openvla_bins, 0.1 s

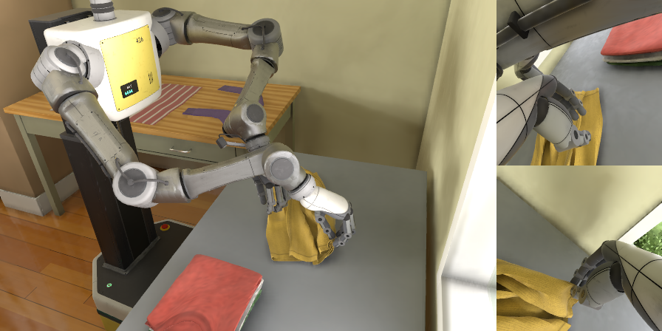R 205 166 903, 14 86 50, 95 2 -30, 0, tips 18 46 132, 24 60 135, 6 60 135, -11 57 131. L 51 102 1003, 6 85 53, -49 -43 76, 27, tips 15 -29 134, 25 -72 135, 6 -72 135, -11 -72 131. Base. Camera 700, -5 -85 -53

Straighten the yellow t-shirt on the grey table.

128 128 128 128 128 128 0 128 128 128 128 128 128 128 128 128 128 128 128 129 129 128 128 128 128 63 128 128 128 128 128 128 128 128 128 128 128 128 128 128 128
